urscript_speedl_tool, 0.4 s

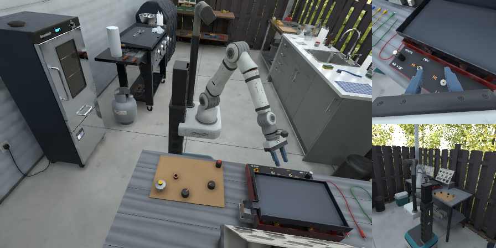R 525 725 636, 39 71 -59, -88 9 -47, 44. Base. Camera 1726, 4 63 78, 100 -7 0

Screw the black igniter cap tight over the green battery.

speedl(in_tool([-0.111, 0.190, -0.089, -0.71, -0.13, 0.25]), a=5)
rq_move(154)
set_base([0.000, 0.000, 0.000])
